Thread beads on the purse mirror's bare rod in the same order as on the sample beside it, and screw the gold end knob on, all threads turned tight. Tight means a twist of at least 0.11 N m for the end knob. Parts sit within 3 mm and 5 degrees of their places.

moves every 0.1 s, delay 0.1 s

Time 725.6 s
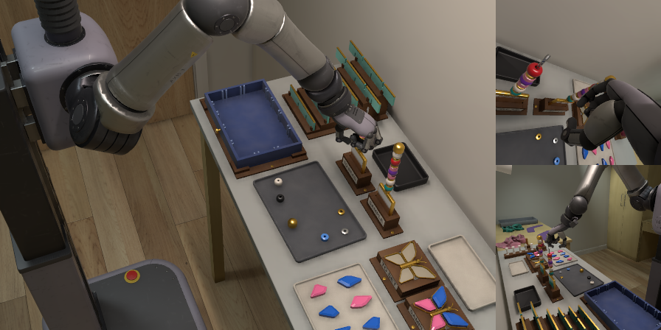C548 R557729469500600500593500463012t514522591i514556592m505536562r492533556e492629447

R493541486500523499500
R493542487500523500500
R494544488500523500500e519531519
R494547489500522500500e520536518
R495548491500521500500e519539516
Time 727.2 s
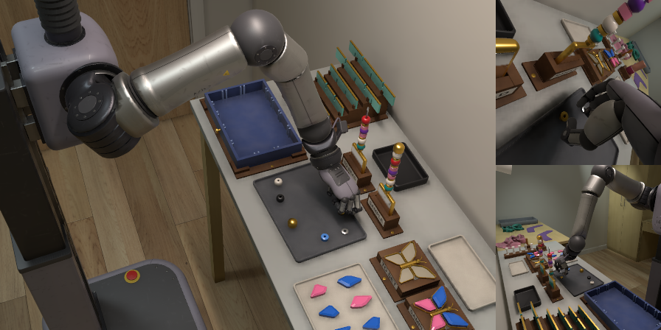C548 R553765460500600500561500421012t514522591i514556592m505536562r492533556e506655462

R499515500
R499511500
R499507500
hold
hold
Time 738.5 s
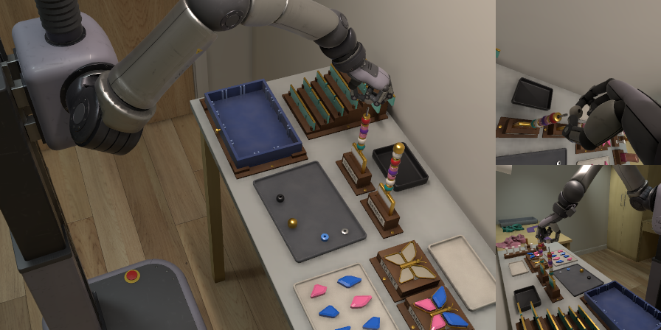C548 R564715487500600500598500479006t515526590i515551591m505538553r492536547e492630451

hold
R499505500
R499510500
R499511500
R499508500
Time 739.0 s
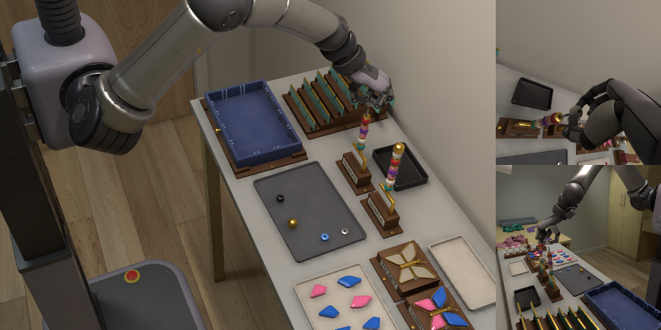C548 R564717487500600500598500479006t515526590i515551591m505538553r492536547e493631452

R498506500
R498506501
R498507501
R499507501
hold
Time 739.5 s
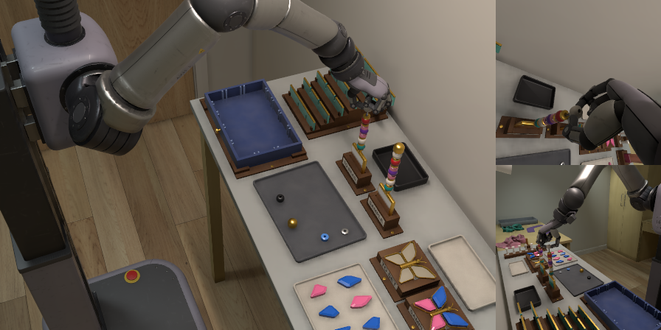C548 R564721487500600499598500479006t515526590i515551591m505538553r492536547e494633454

hold
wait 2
R499500500t501503499i501497499
R499501500t501500500i500499500
Rt500498500i500501500
Rt499497500i499503499
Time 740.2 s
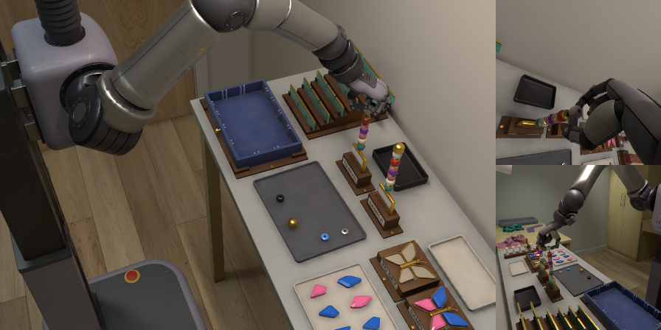C548 R564722487500600500598500479007t515525590i515551592m505538553r492536547e494633454

R499500501t499496500i500504500
R499498501t499500500i500500499
R499492501t499496500i499506500m500499503r500499503e496496500
R497484499t500497500m500500505r500498505
R488480491t500497500m500500505r500498505
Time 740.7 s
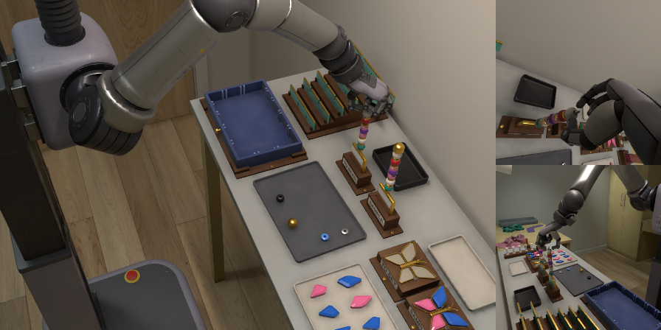C548 R564721487500600499598500479014t514521590i514557591m505537554r492535549e493632454

R478481481500499500500m500500505r500499505
R467493470m500499504
R461507465500498500500m500499503e474478492
R461522465500498500500m500500502
R464532467500498500500
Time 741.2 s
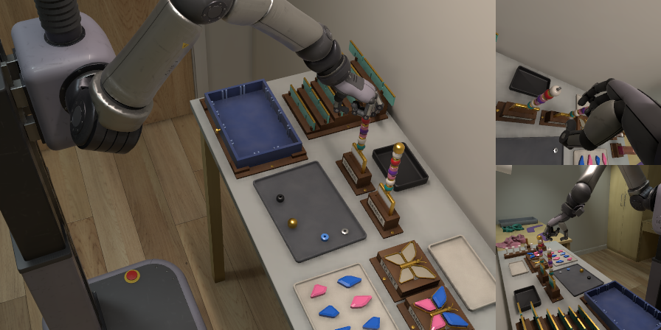C548 R555717478501600500598499480017t514519590i514560591m505536561r492533555e485624449

R465539469500498501500m500500501e499501507
R466542469500498501500e516508482
R467543470500498501500r500500501e528516460
R468543471501497500500e532523453
R469544473e533529456
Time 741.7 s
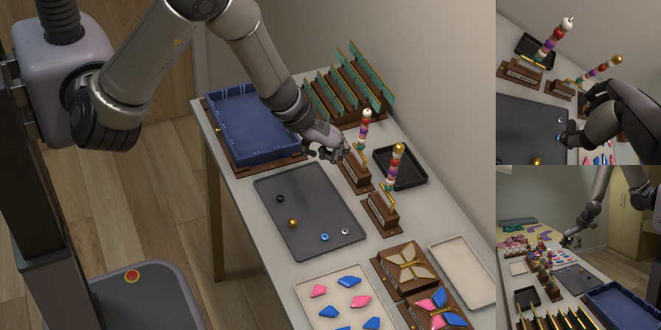C548 R538736462500600499599500483017t514519590i514560591m505536562r492533555e489627441

R471544476500497499500e533535462
R476547481
R482547486500498500500
R490540492
R495529496
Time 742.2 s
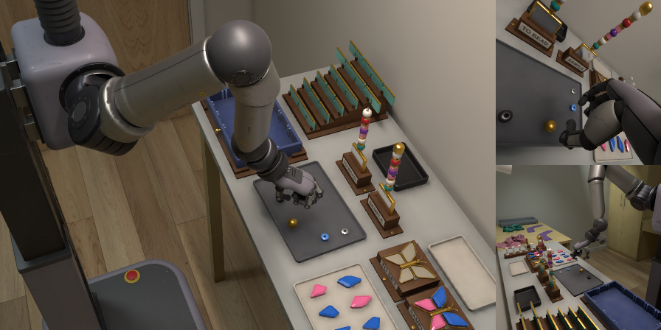C548 R528754453500600500599500487017t514519590i514560591m505536562r492533556e501641430

R498516499
hold
hold
hold
R499507501
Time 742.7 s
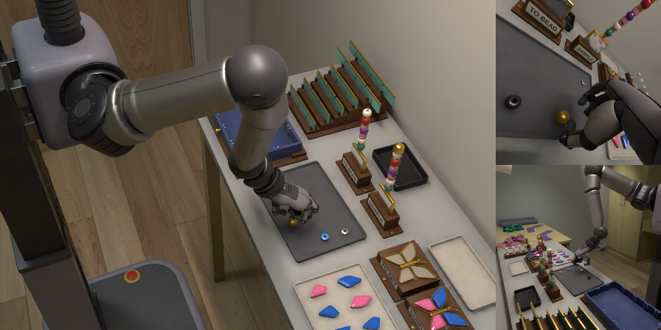C548 R527762452500600500599500487017t514519590i514560591m505536562r492533556e506648430

R499514501
R499517500
R500515500
R499511500
R499507501
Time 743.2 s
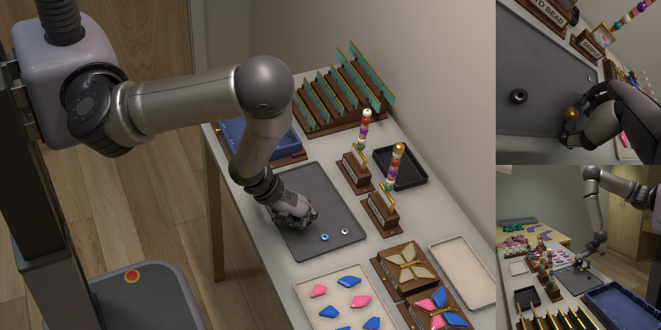C548 R527769452500600500599500487017t514519590i514560591m505536562r492533556e509655430

R499504501
hold
hold
Rt500504500i500496500
Rt501505500i501495500
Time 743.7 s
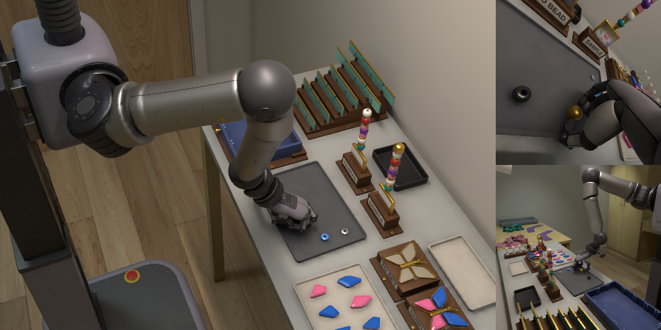C548 R527770452500600500599500487015t514520590i514559591m505536562r492533556e509656431

Ri501495500
Ri500495500
Ri500495500
Rt499498500i500499500
Rt500502499i501498498m500500498r500500498
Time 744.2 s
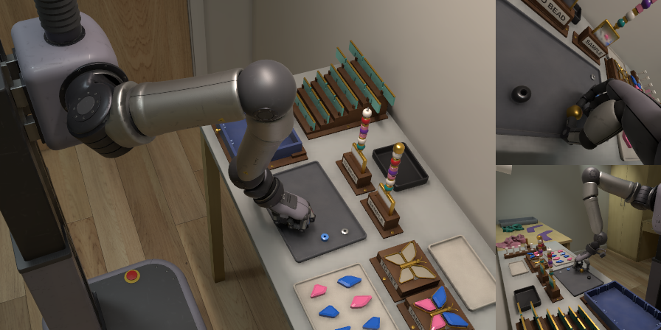C548 R527770452500600500599500487009t515523591i515553592m505536562r492533556e509656431

Rt500505498i501496497m500500497
Rr500500497e500501496
Rt501506498i501494498m500500497e499505486
Rr500500498e498509475
Rm500500497r500500498e497511469
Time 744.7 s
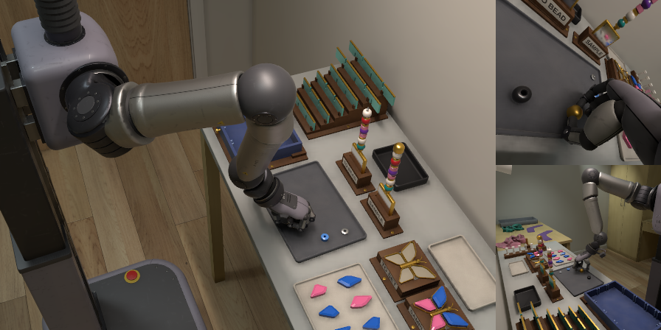C548 R527770452500600500599500487008t515524590i515553591m505537558r492534552e509657426

Rr500500498e495514466
R499497501i501493498m500500497r500500498e495511473
R499493501e494503480
R500485501m500500498r500500498e493491490
R501475502e490479493
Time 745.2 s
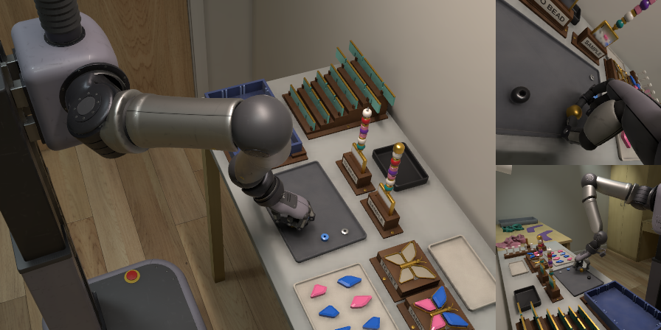C548 R527768452500600500599500487008t515524590i515553592m505537555r492534550e508661417

R504463505500499500500e485467496
R509451511500497500500m500501499r500501499e479457499
R516445517500495500500e475452506
R523444523500494500500e475454514
R528447527499494500500e477458521
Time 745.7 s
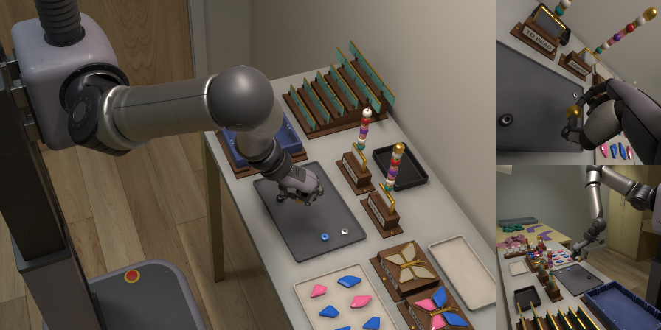C548 R532748457500600500600500492008t515524590i515553592m505538553r492535548e498642417

R530448530500494500500r500501499
R531449531500494500500
R530449530500494499500
R531450532500493499500e483479524
R533453534500493499500e493491514
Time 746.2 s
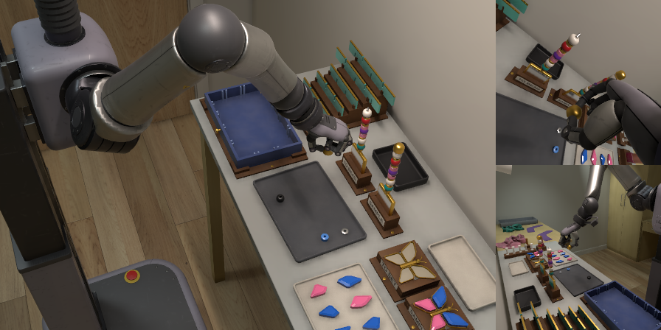C548 R545727468500600500600500501008t515524590i515553592m505538553r492535547e490629427

R536461536500494500500
R539472538500495500500
R536484536500496500500
R529494529500497500500
R518499519
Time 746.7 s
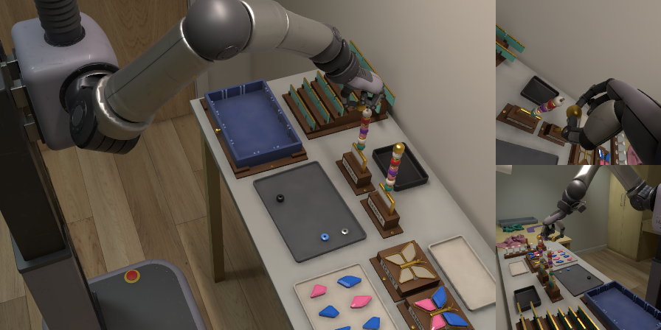C548 R561714484500600500600500509008t515524590i515553592m505538553r492535547e492630434

hold
R502499503
hold
hold
hold
R498504501t500509497i501490495
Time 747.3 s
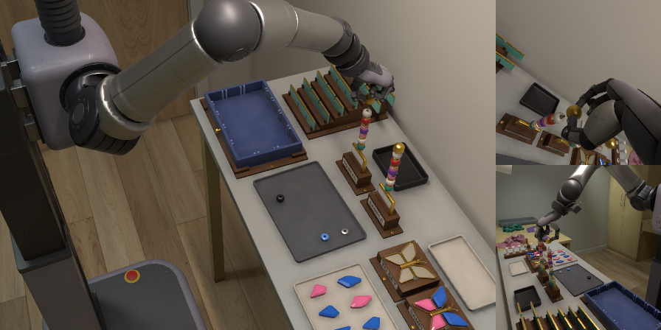C548 R564714487500600500600500510008t515524590i515553592m505538553r492535547e496633437

R498507500t501511495i502488493
R498509500t501512495i502487493r499501500
R499507500t501513495
R499506501
R499505501
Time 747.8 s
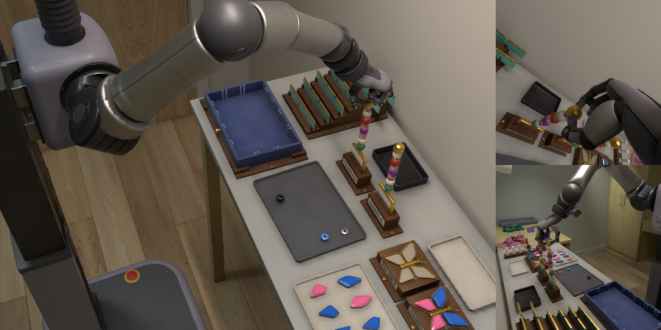C548 R564717487500600500600500510008t515524591i515552592m505538553r491536547e496633438

R499504501
R499502501500501500500
R498501500500509500500
R498500500500520500500
R498500501500535500500
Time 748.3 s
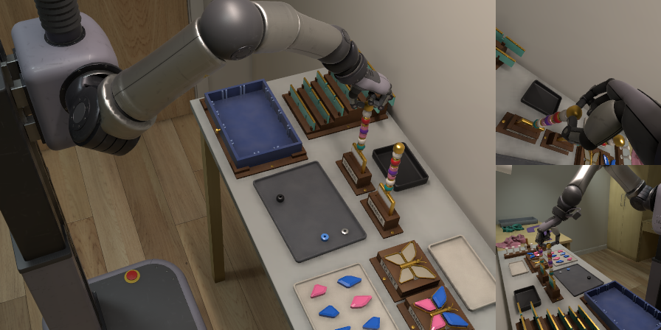C548 R564719487500600500600500504008t514524591i515553592m505538553r491536547e497634439

R498500501500546500500e498503541
R498500502500552500500
R498500501500554500500
R498500502500555500500
R498500501500555500500
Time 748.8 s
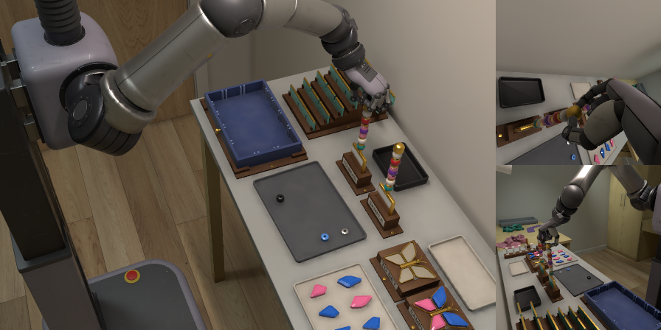C548 R564719487500600500577500436008t514524591i515553592m505538553r491536547e497636455

R498500502500555500500
R498500502500553500500
R498500502500546500500
R498500501500536500500
R498500500500522500500
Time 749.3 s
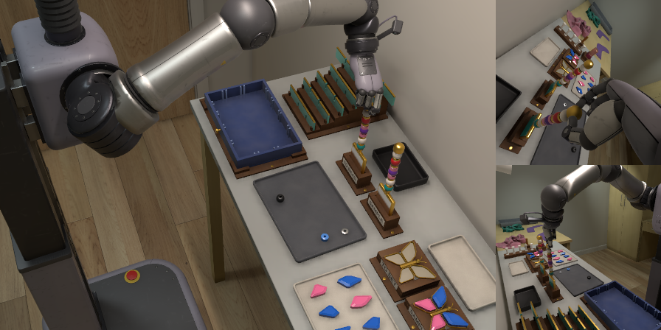C548 R564718488500600500509500400008t514524591i515553592m505538553r491536547e502652468

hold
hold
hold
hold
R500500500500503500500t501507497i501493497
R501500500500504501500t499500500i500499500
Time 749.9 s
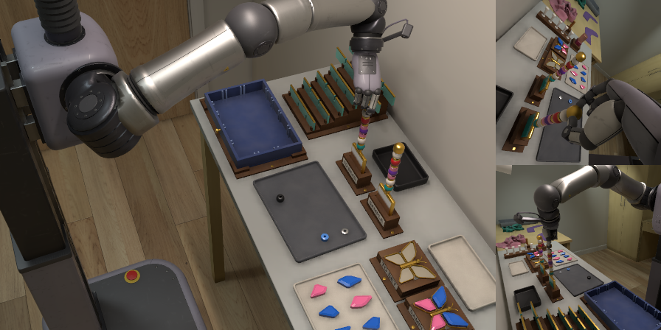C548 R563719488500600500495500400008t514524591i515553592m505538553r491536547e504657470

R500500500500494501500t500498500i500501500e497495502
R500500500500480500500t500497501i500503500
R499499500500464499500t500495501i500504500
R499498499500453499500t500496500
R499498500500446500500t500499499i499503499m500500502r500499502
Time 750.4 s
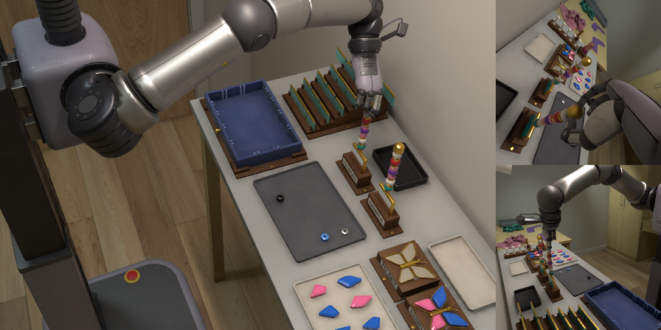C548 R564719488500600500513500401013t514521591i515556592m505538553r491536547e502652469

R499498500500444500500m500499505r500498505
R498499501500444500500i500501500m500500505r501498506
R498499501500445500500m500500505r501499505e490474465
R498499501500445500500m500500504r500500503
R499499500500446500500m500499503r500500502
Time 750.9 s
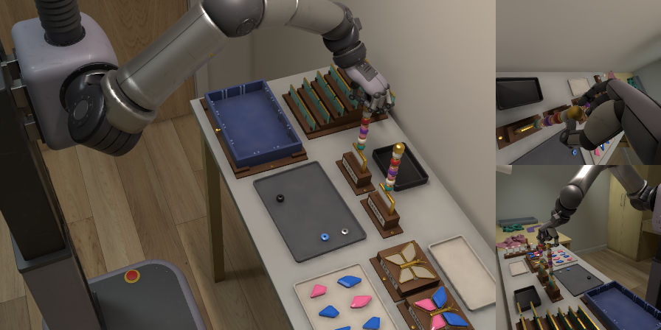C548 R564719488500600499587500451015t514520591i514559592m505537559r492534554e496635452

R499499501501452500500m500500502
R499499501501461500500t500504500i500496500e503500465
R499500501501473500500t500505500i500495500m500500501r500500501
R500499501500483500500t501504500i501495500
Rt501503500i501495500
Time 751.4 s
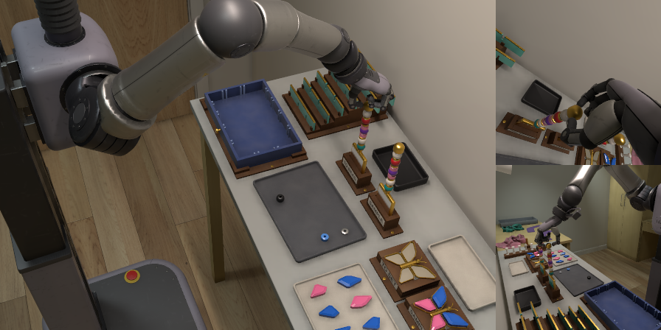C548 R564719487500600500599500512010t514523591i514555592m505537562r492534555e497634438

R499499501500498500500t500499499i500498499
R499500501500508500500t500504497i501494496m500500498r500500498
R498500501500519500500t501509495i502490494m500500497
R498499501500535500500t501511496i502490495r500500497
R498499501500547500500t501512496i502489496m500500497
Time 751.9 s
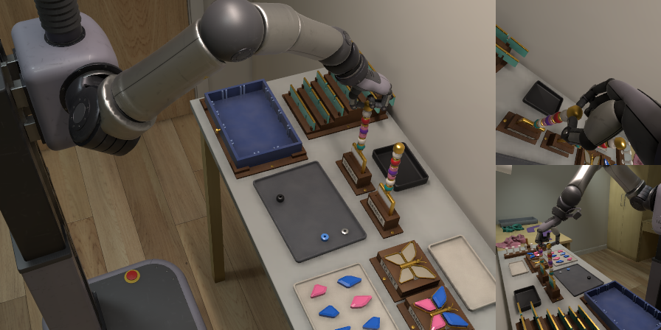C548 R564719487500600500600500507008t514524590i515553591m505536561r492534554e497634440

R499499501500554500500r500500498e499507546
R498499501499556500500t502512495i502489495m500500497r500500498
R498499501499557500500r500500498
R498499501499557500500
R498499501500557500500i500489494m500500498r500500498
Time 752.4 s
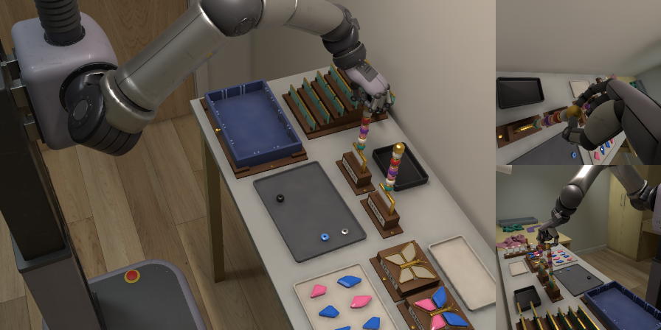C548 R564719487500600500569500427007t514524590i517552592m505537556r492534551e498641461

R497499501500555500500
R497499501500549500500
R498499501500540500500t502509496i502491496m500500499r500500499
R498500501500527500500t500503499i501497499
R498500500500515500500t499499500i500501500m500500501r500500501
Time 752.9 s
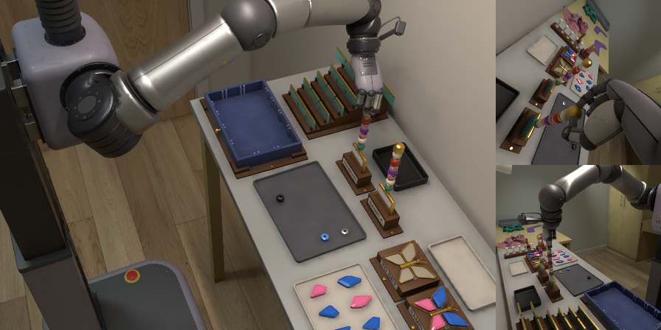C548 R564719488500600500505500400008t514524591i515552592m505537555r492534549e503655469

R499500500500497500500t499498500i499502500r500500501
R499499500500480500500t500496501i500503500e493478496
R500499500500463500500t500496501i500503500
R499498499500453500500t500498500i500503500
R499498499500447500500i499503500m500500502r500500502
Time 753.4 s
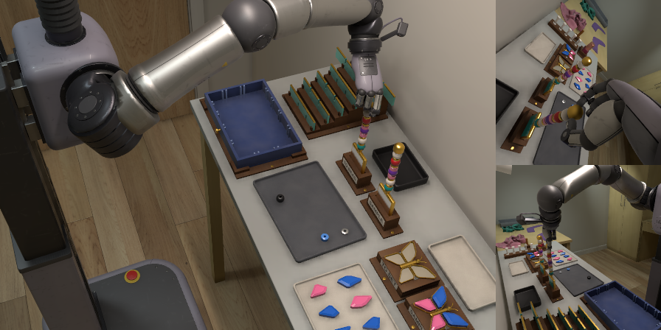C548 R564719488500600500513500401013t513520591i515556592m505537555r492534549e502652469

R499498499500445500500m500500504r500500504
R499499500500444500500m500500505r500500504e487467469
R498499501500444500500m500500504r500500503
R498499501500444500500t501500500m500500503r500500502
R498499501501446500500
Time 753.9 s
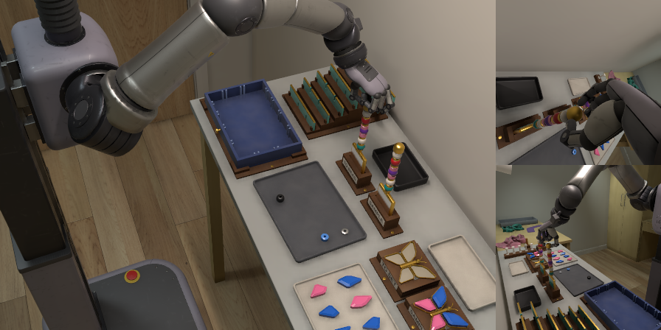C548 R564719487500600499583500444015t513520591i514559592m505536561r492534554e496636456

R499499501501452500500r500500501
R500499501501461499500t500505500i500496500e502499466
R500499501500473499500t500505500i500495500
R499499501500483500500i500495500
R499499501500492500500i501495500
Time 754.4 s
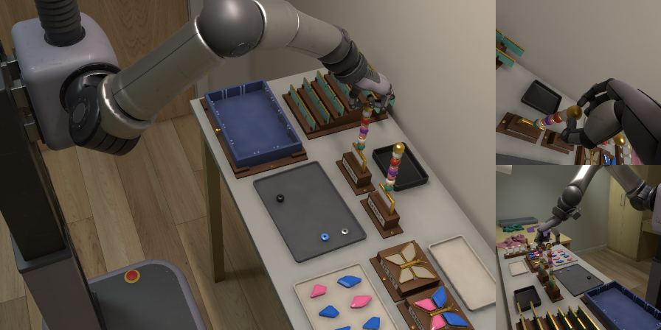C548 R564719487500600500600500509011t514523591i514556592m505536562r492534555e497634440

Rt500499499i500498499
Rt500504497i501494497m500500498r500500498
R499500501500500500500t501510495i502490494m500500497
Rt501511495r500500498
R498499501500501500500t501512495i502489495m500500497r500500498
R498499501500509500500r500500498
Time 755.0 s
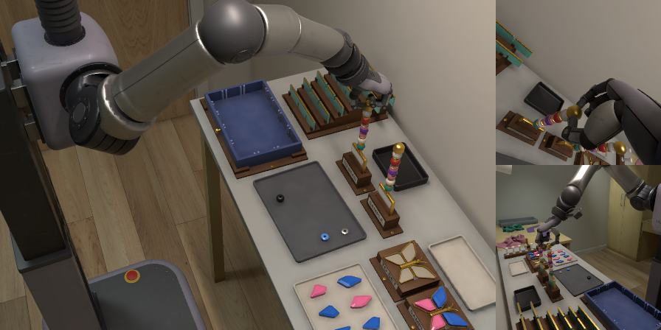C548 R564719488500600500599500517008t514524590i515553591m505536560r492534553e497634438

R498499501500520500500m500500497r500500498
R498499502500534500500r500500498
R498500501500546500500
R498500501500554500500t502511495i502488494m500500498r500500498e499508546
R498500501500557500500
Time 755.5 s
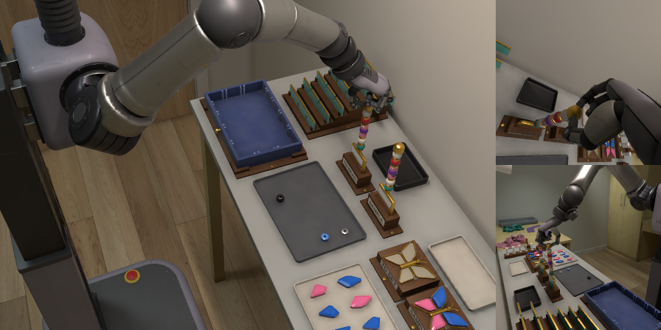C548 R564719487500600500598500481007t513525590i515553591m505536556r492534550e496633447

R498499502499557500500
R498499502499557500500m500501498r500501498
R498500501500557500500
R498500501500555500500
R498500501500548501500
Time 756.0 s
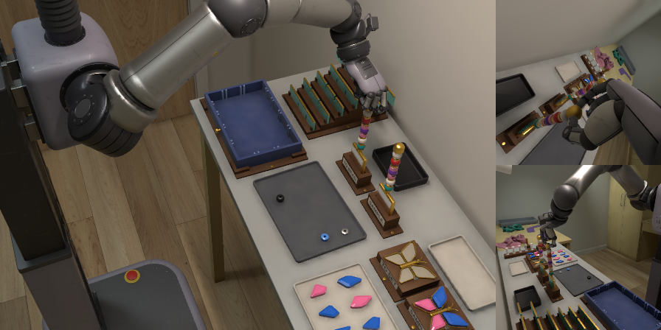C548 R564719488500600500547500412008t514524590i515553591m505537553r492535548e499644464

R498500501500539501500t502509496i502491496r500501500
R498500500500528500500t501503499i501497499
R498500500500516500500t500499500i500501500r500499500
R499500500500497500500t499498500i499502500r500499500
R500499500500478500500t499496501i499503500e492476496
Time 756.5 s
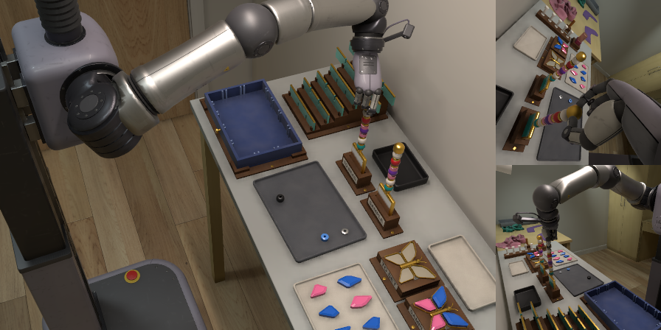C548 R564719488500600500492500400009t514524591i515554591m505537553r492536547e504659470

R500499499500460500500t499496501i499503500
R499498498500448499500t500498500
R499498499500442500500i500502500m500500502r500500502
R499498500500440500500m500500505r500499504
R499499500500440500500m500499506r500499505e488468465
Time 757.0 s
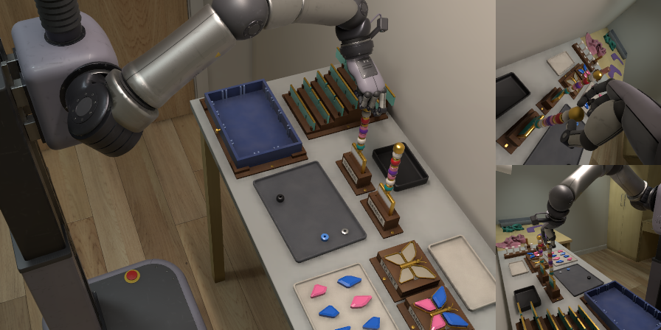C548 R564719488500600500548500412015t513520591i514558591m505537553r492535548e499643464

R498499501500439500500t501500500m500499506r500499505
R498499501500440500500m500500504r500500504
R498499501501441500500m500500503
R499500501501448500500e504500454
R499500501501458500500t500505500i500496500r500500501
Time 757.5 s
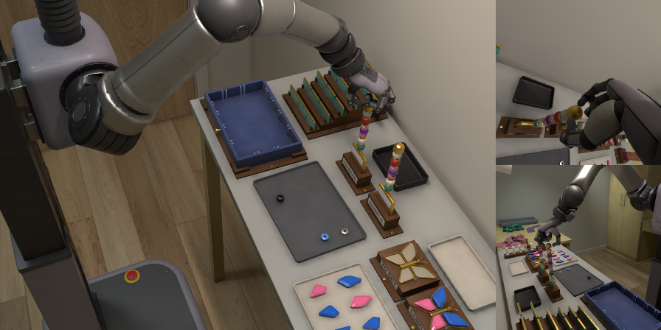C548 R564719488500600499599500486015t514520591i514558591m505537561r492534555e496633446

R500499501500471499500i500495500
R500499501500482499500i500495500
Ri501495500
R499499501500498500500t500502498i500496498r500500499
R499499501500509500500t501506496i502493496m500500498r500500498
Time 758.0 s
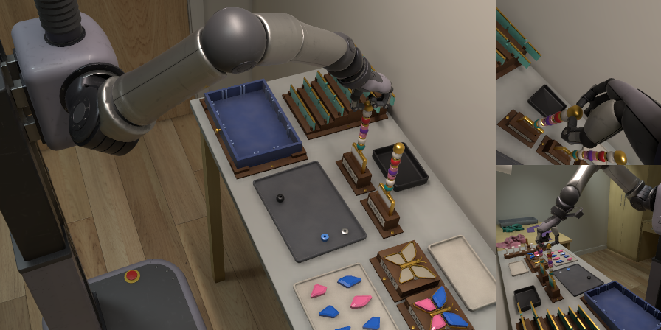C548 R564719488500600500595500530009t514524591i515554592m505536562r492534555e498636434

R499499501500521501500t501511495i502490494m500500497r500500497
R498499501500537500500
R498498501500551500500t502512495i502489495m500500497r500500498
R498498501500559499500t502512495r500500498e495502553
R498499501499561499500m500500497r500500498
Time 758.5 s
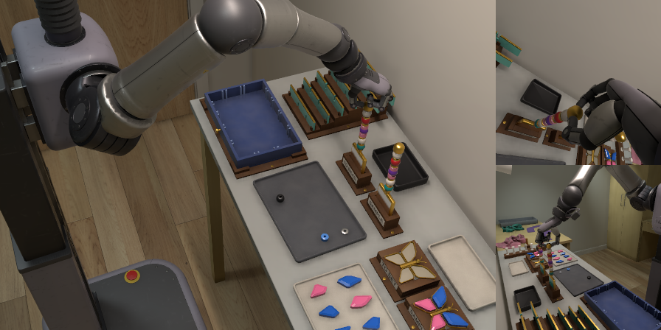C548 R564719488499600500600501492008t514524590i515553591m505536559r492534552e496633444

R498499501499562500500r500500498
R497499501500562500500
R497499501500562500500m500500498r500500498
R497499501500560500500
R497499501500552500500
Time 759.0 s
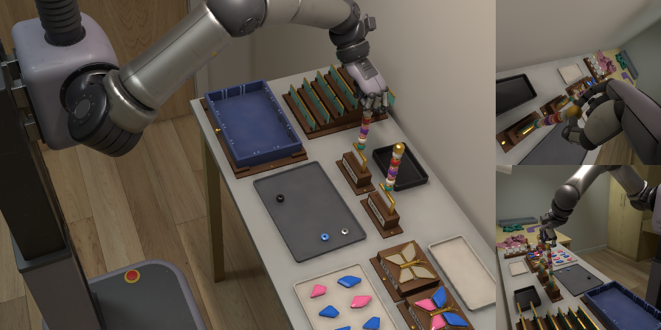C548 R564719488500600500551500414007t514524590i516553591m505536555r492534549e499643464

R498499501500542500500m500501498r500501499
R498499500500526500500
hold
hold
Rr500501499
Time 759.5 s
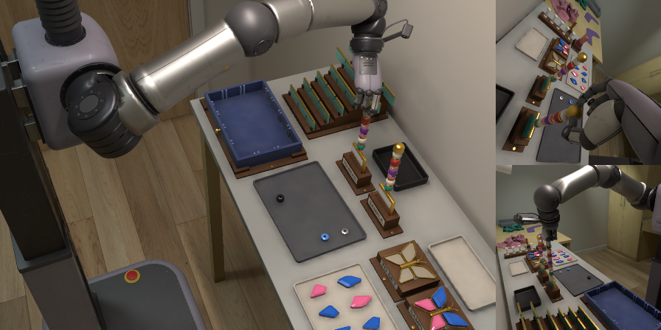C548 R564719488500600500496500400008t515524590i516553591m505537553r492535548e503657470

R499499501500500500500
hold
hold
hold
R499499500500503500500t501509496i500491496
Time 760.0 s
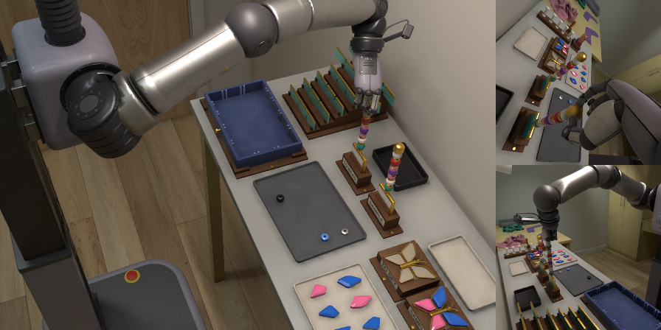C548 R564719488500600500495500400008t515524590i516553591m506538553r492536547e504658470

R499499500500504500500t500503499i500497499
R499499500500495500500t500499500i501501500e497493501
R499499500500480500500t500498500i501502500
R499499500500464500500t499496501i500503500
R499499499500453500500t500496501i500503500
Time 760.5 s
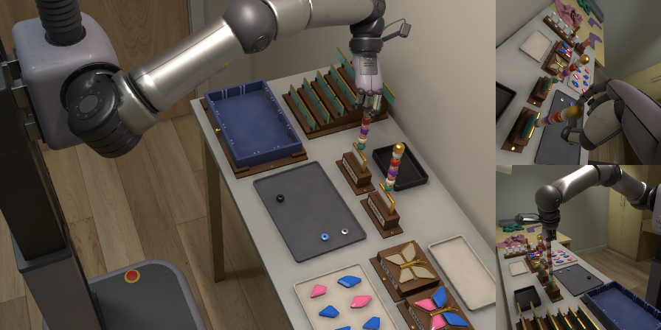C548 R564719488500600500507500400011t515523591i516555592m506538553r492536547e503656470

R499499500500447500500t500498500i500503500
R499499500500445500500i499502500m500499504r500499504e485461474
R498499500500445500500m500500505r500498505
R498499500500445500500i499501500m500500506r500499506
R498499501501445500500m500500505r500499505
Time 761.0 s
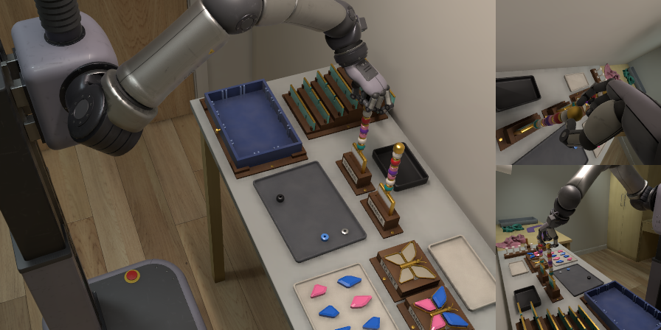C548 R564719487500600499577500436015t514520591i515558592m506537557r492534551e497638460

R499499501501446500500i499500500m500500504e497487459
R499499501501453500500m500500503
R499499501500461500500t500505500i500496500r500500501
R499499501500473500500i500495500
R500499501500483500500i500495500
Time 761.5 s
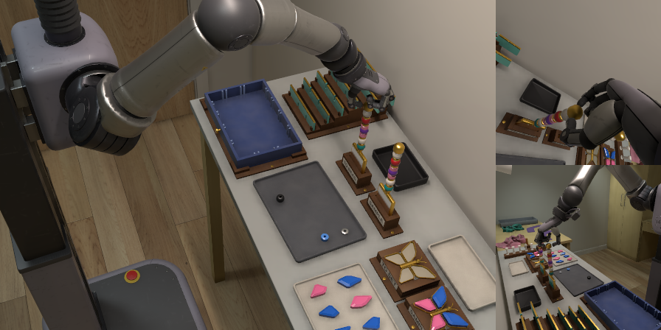C548 R564719488500600500600500505012t514522591i514557592m505537562r492534555e496633443

R499499501500492500500t500502500i501495500
R499499501500499500500t500501498i501496498r500500499
R499500501500510500500t500506496i501492495m500500497r500500498
R499500501500522500500t501511495i502490494r500500497
R499499501500539500500
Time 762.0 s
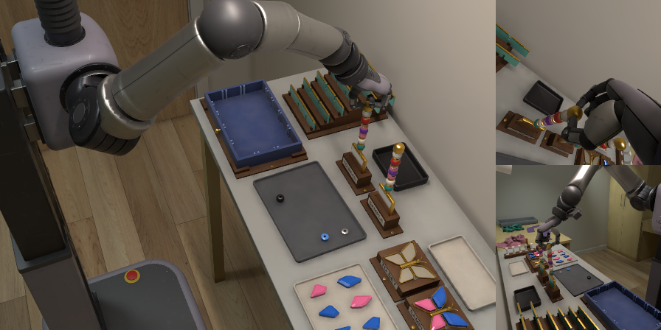C548 R564719488500600500600500508008t514524590i515553591m506537561r492534554e497634440

R498499501500554500500t502512495i502489495m500500497r500500498e496503547
R498499501500563499500r500500498
R498499501499565499500t502512495m500500497r500500498
R498499501499565499500m500500497r500500498
R498499501500564500500
